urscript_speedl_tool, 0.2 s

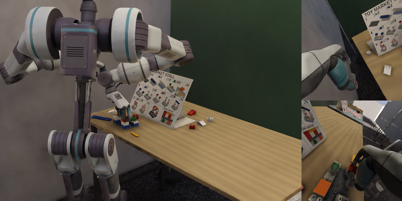R -146 774 1952, 10 99 7, 56 0 -83, 15, tips 25 33 132, 26 83 135, 9 55 80. L -337 653 2337, 6 99 -11, -75 -3 -66, 24, tips 24 -27 133, 25 -89 135, 9 -55 92. Base. Camera 826, 0 32 95, 100 0 0

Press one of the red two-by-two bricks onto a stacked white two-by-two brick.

speedl(in_tool([0.017, -0.009, -0.043, 0.00, 0.00, 0.00]), a=5) # right
rq_move(208) # right
set_thumb([0.000, -0.034, 0.005]) # right
set_index([-0.005, 0.033, -0.003]) # right
set_middle([0.000, 0.000, 0.000]) # right
speedl(in_tool([0.000, 0.000, 0.000, 0.00, 0.00, 0.00]), a=5) # left
rq_move(204) # left
set_thumb([0.000, 0.000, 0.000]) # left
set_index([0.000, 0.000, 0.000]) # left
set_middle([0.000, 0.000, 0.000]) # left
set_base([0.000, 0.000, 0.00])
